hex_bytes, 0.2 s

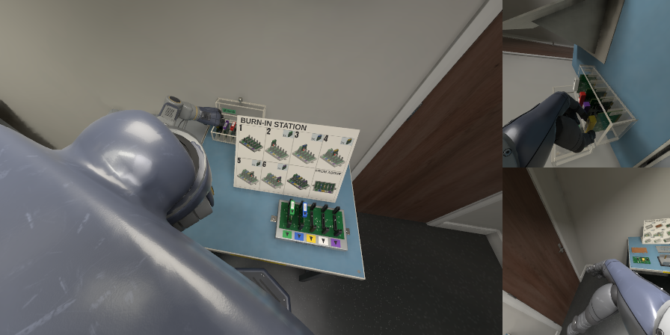R 556 136 -101, 8 66 74, 99 4 -14, 96, tips 15 -12 123, 21 106 124, 4 106 125, -13 107 122, -28 104 102. L -159 636 690, 17 75 64, -97 1 25, 9, tips 15 -30 124, 15 -63 125, 7 -43 74, -10 -40 66, -21 -39 59. Base. Head 45 56. Camera 722, 0 83 56, 100 0 0

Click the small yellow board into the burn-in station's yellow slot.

800800800800800800000800800800800800800800800800800800800800800800800800800800800800EF78007D98018008297F5800800800800800800800800800800800800800800
